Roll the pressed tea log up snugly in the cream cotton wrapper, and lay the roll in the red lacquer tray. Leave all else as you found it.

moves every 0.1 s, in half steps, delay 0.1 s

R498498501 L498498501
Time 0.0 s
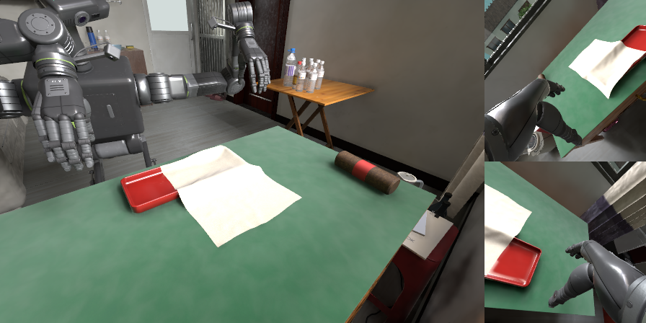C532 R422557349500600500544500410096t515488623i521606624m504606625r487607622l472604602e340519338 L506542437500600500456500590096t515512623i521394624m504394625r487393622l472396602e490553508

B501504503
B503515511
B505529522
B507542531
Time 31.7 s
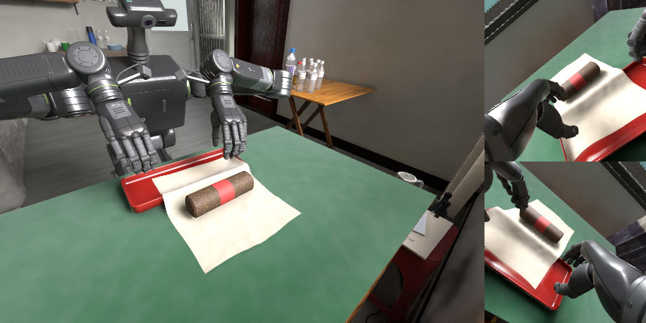C532 R447570359505600502570498429050t515514625i521579625m504579625r488580622l472582610e355533339 L489572382493599490453505588068t515495625i521411626m504412626r487411622l473409609e535546461

R526534522 L492524533
R508524509 L495520514504502498500
R500512503 L497512503
hold
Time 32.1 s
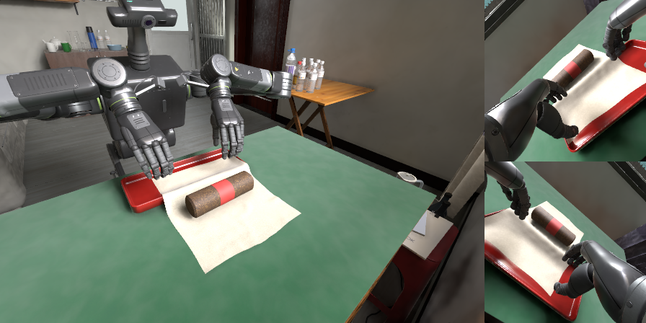C532 R452577363507600503571497430050t515514625i521579625m504579625r488580622l472582610e363535337 L488577389495600495456503590068t515495625i521411626m504412626r487411622l473409609e537548465

hold
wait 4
L497498500
hold
hold
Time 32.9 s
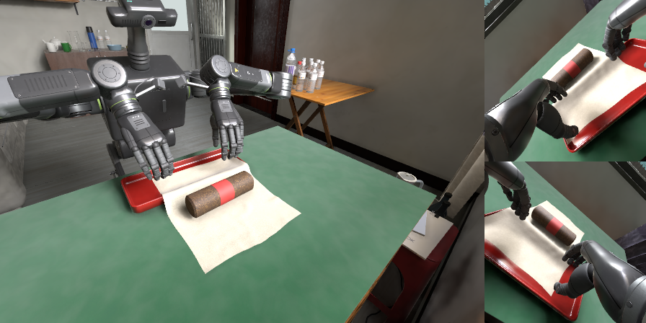C532 R452577363507600503571497430050t515514625i521579625m504579625r488580622l472582610e363536337 L487577388495600495456503590068t515495625i521411626m504412626r487411622l473409609e537548465

hold
R500508500 L500510500t500495500i500505500m500505500r500504500l500505500
R500520500 L501520498t500491500i500509500
R502534501 L501534498t500496500i500504500m500505500r500504500l500505500
R503540500 L501538498t500497500i500504500m500505500r500505500l499504500e502518507
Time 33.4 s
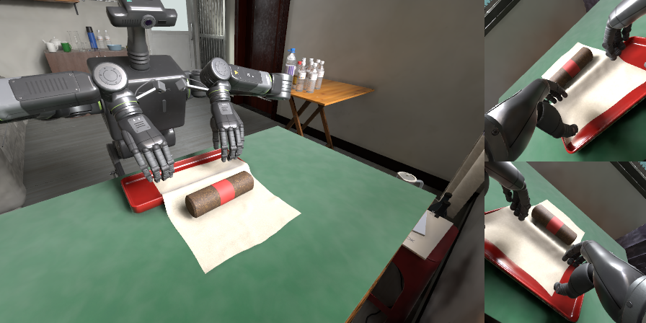C532 R452579363507600503571497430050t515514625i521579625m504579625r488580622l472582610e364537337 L488580388495600495456502590060t515491625i521416626m504416626r487414622l473414609e537550465

R502538501 L501538498t500498500m500501500r500505500
R500530503 L500530500t501485498i500509499m500503499
R499522502 L499522502t500498500i500501500m500502500
R499514502 L499514502
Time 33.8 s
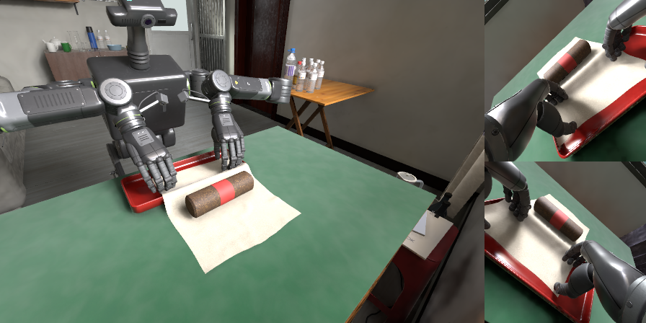C532 R452587363507600503571497430050t515514625i521579625m504579625r488580622l472582610e364541336 L488587387495600495456502590048t515484624i521422625m504419625r487420622l472418609e537553466

hold
Lt500506501
R500510500 Lt500507501
Lt500508501
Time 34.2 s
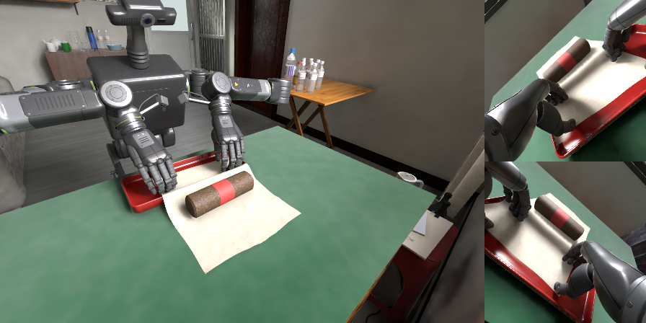C532 R452588363507600503571498430049t515515624i521579625m504579625r488580622l472582610e364542336 L488588387495600495456503590046t515482624i521421626m504421626r487420622l472418609e537554466

Lm500499500
R501510498t501506500i500494500m500495500r500494500l500496500 L500510500t500497501i500506500m500506500r500506500l500506500
R505508494t500512500i500489500m500489500r500489500l500490500 L502510494t500491500i500511500m500512500r500512500l500512500
R509508489i500488500m500489500r500488500l500490500 L505510488t500489500i500513500m500512500r500513500l500512500
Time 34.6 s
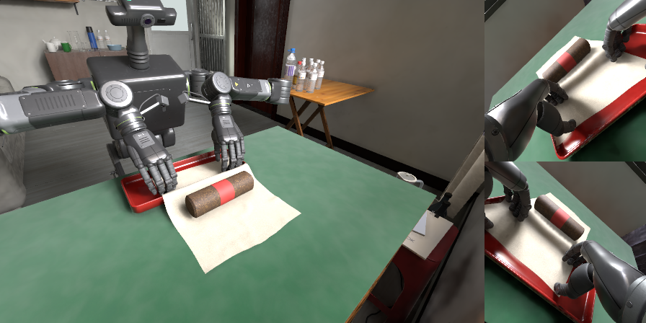C532 R453588363506600504571498430049t514514624i521578625m504578625r488578622l472581610e364542336 L488588387495600495456502590045t515483624i521422626m504422625r487421622l472420609e537554466

R512510486t500513500i500488500m500488500r500488500l500490500 L509512484t500500499i500513500m500513500r500513499l500512500
R512510486t500512500i500489500m500488500r500489500l500489500e501498498 L509512484t501493499i500505499m500503499r500507499l500506500
R512512486t501513499i500494500m500495500r500494500l500495500 L508512485t502477494i499510496m500505497r500505500l500505500
R509512489t501515499i500496500m500495500r500496500l500494499 L506512490t504461488i499515494m500506497
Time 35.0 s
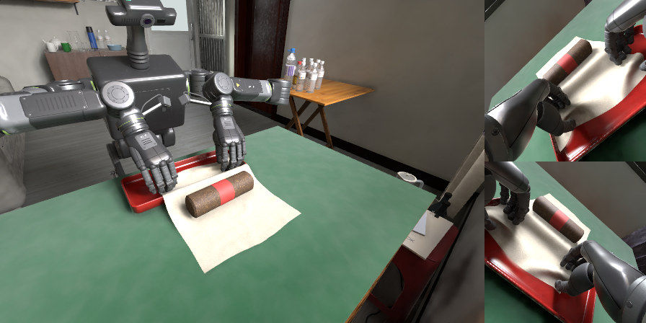C532 R455588361506600504572498430027t514520625i521562626m504563625r488562622l472566610e365541336 L489588384495600495456502590030t515482624i521438626m504438625r487437621l472435609e537554464

R504512493t502519495i500492497m500496498r500494500l500492500 L504510493t504463485i499516494m500508497r500502500l500502500
Rt503532489i499484494m500492497r500493500l500491500 Lt503479490i500512496m500506499r500503500l500504500
Rt504536483i499480491m500490496r500494500l501493500 Lt503479490i500514495m500505499r500502501l500505500
Rt503525487i499485493r500497500 Lt503479490r500502501l500505500
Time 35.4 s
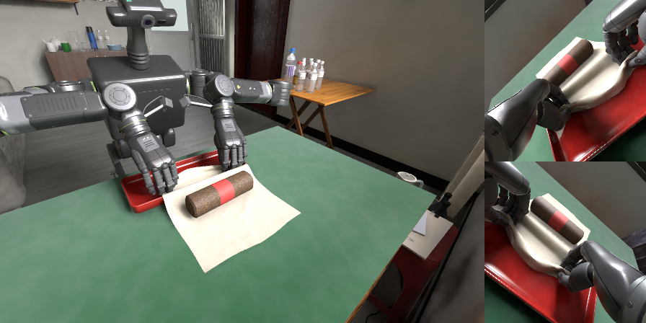C532 R456588359507600503571498430000t516539622i521553623m504555623r488554622l472557610e366541336 L490589383495600494456503590000t516457619i521445623m504445621r488443621l472438609e537555464

Rt504524488i501484493r500498500 Lt503477488i498516494m500504499r500503501l501504500
Rt504520491i502485495m501496499r500498500l500498500 Lt502478489m500505499r500503500l501504500
Rt502514495i497489497m501497500l500498500 Lt502481491i498515495m500504500r500503500l500503500
Rt501509497i495492498r500498500l500497500 Lt502483493i499513495r500502500l500503500
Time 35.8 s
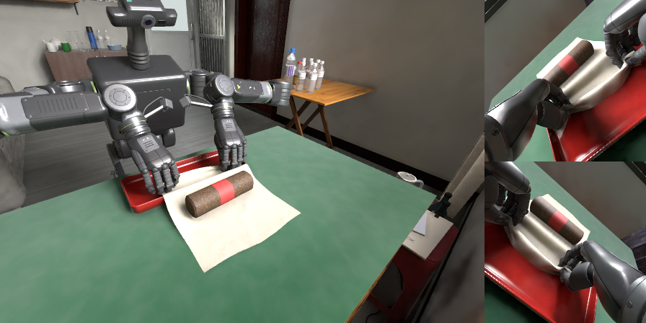C532 R456588359507600503571497430000t516542621i525551624m504552623r488550621l473553609e366541336 L490589383495600494456503590000t516457620i521445624m504448622r488447621l473444609e537555464

Rt502513495i497490496m500496499r500497500l500497500 Lt503480491i498516494m501504499r500503500l500503500
Rt505525488i498483492m500492497 Lt503474486i498518492m501506498
Rt506529485i498481491m500491497 Lt504473486i499520492
Ri498480490m501491496 Lt505472485i501521491m500507498r500501500l500501500
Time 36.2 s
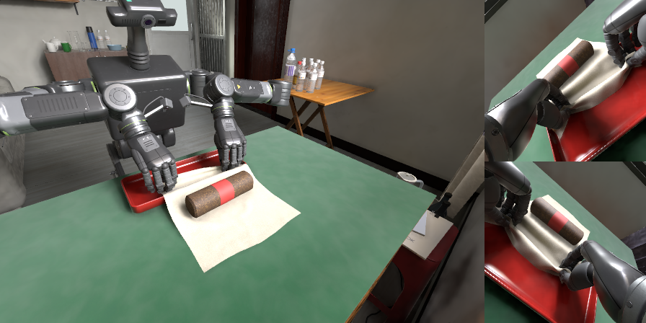C532 R456588360508600503572496430000t514542622i521551625m504552624r488547622l472550609e366541336 L490588383495600494456504590000t514457621i519446624m504449623r488450621l473448609e537555464

R496504499t506529484i498479490m501491496 L502506504r500501500l500501500
R497500500t506530484m501490496 L500502503t505470484i501522490m501508497r500502500l500502500
R497492500 L500494503r500502500l500502500
R497476500t506531483i497478489 L502480501i499523490
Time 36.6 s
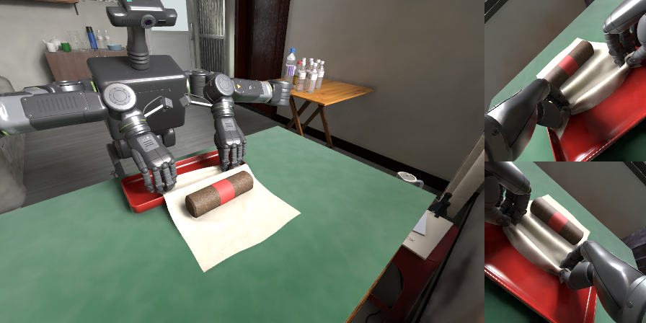C532 R456588360507600503571497430000t514542622i521550625m504551624r488547622l472549609e366541336 L490588383495600494456503590000t515457622i520446625m504450623r488452621l473450609e537555464

R498462499 L500464500t504470483m500508496
R498462499m500489495 L499460502t503473485i498522490m500508496
R499472502 L499470502t502480491i498518493m500506498e500480500
R499486502t506532483 Lt500487495i498514495m501503499
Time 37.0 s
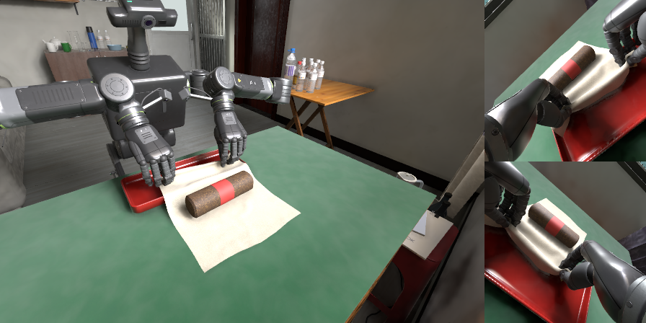C532 R456582359507600503571497430000t514542622i522550625m503550625r488547622l472549609e366538337 L490583383495600495456503590000t517457622i522446626m503451623r488453621l473451609e536552463

R500494500i496477489m503491495 Lt499488495
Lt499487495
Rt506532482i496476488m503490495 L500498500
Rt505533481m502489494
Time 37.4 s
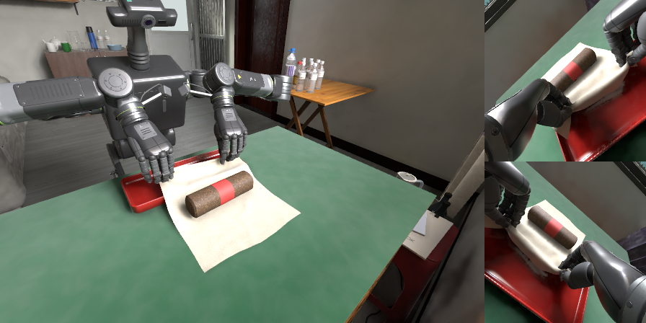C532 R456580359507600503571497430000t515542623i522550626m503549625r488547622l472549609e366537337 L490581382495600495456503590000t517458623i523446626m504452624r488453621l473451609e536550463

Rm500488494
hold
Rt506534481
hold
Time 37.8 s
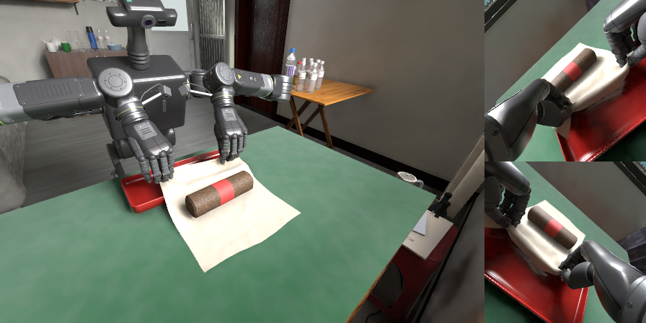C532 R456580359507600503571497430000t514542623i522550626m504549626r488547622l472549609e366537337 L490581382495600495456503590000t517457623i523446627m504452624r488453621l473451609e536550463

hold
R500494497m501488493 L501492498
R502484489 L504484495
R505470476 L506470487
R506460466 L511458478
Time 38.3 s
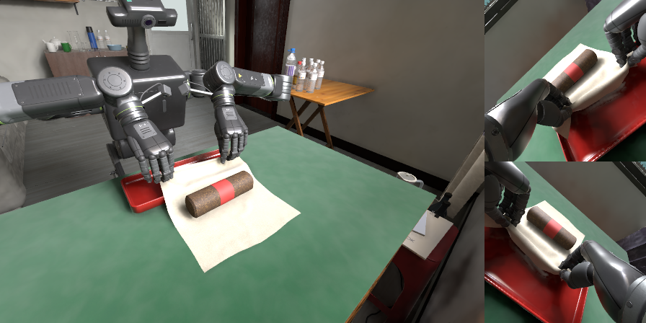C532 R457579358507600503571497430000t514543623i522551626m504549626r488547622l472549609e365537337 L491580382495600495456503590000t517457623i523446627m504452624r488453621l473451609e536549463

R511456457 L518452470t500484494i497515494m500503499
R518458452 L523456464t501480491i496518493m500504498
R526464449500500500500 L531464458t501477488i496520491m501505497
R532470445 L539470452t502473486i498523490m501507497
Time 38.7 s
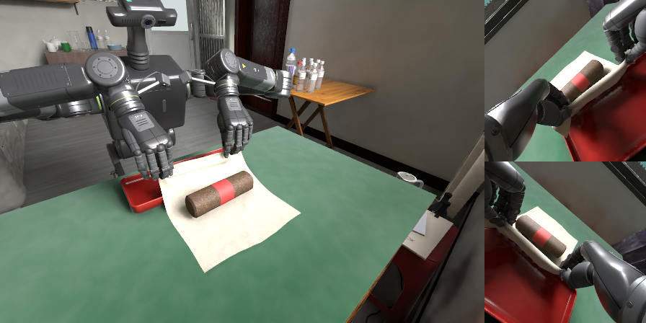C532 R460571350507600503571497430000t514543623i522551626m504549626r488547622l472549609e365535337 L494571376495600495456502590000t517457623i521445627m504452624r488453621l473451609e535546459

R533484447 L542482449500500500500t503470483i500526488m501508496
R535496445 L542494449t501468482i496527488e492498479
R535512448 L539510452t501468481i496527487m500505497e493504483
R532524451 L537524455i496528487
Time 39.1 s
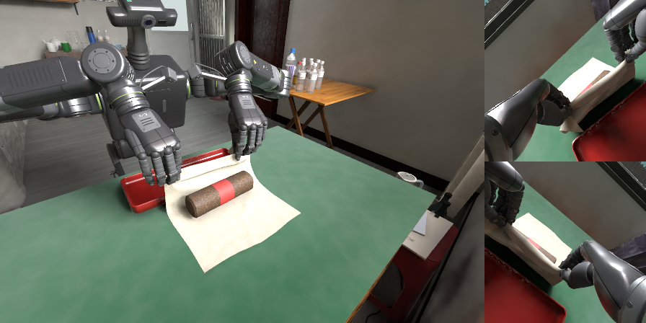C532 R468567339507600504572498430000t514543623i522551626m504549626r488547622l472549609e370535337 L502567365494600495457502590000t519456623i522444627m505456623r488453621l473451609e533544454

R526536459 L533538460t501467481m501505497
R520544465 L529548467m501503498
R515540473 L521544476
R510530482 L515532486
